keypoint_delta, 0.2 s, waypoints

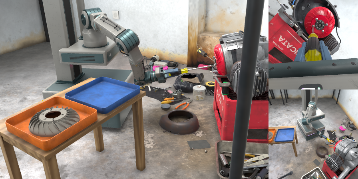R 214 620 1567, 98 -18 -11, -21 -80 -56, 31. Base. Camera 952, -2 42 91, 100 6 0

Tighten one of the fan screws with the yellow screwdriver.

R501499503498498477502501518 B500500500
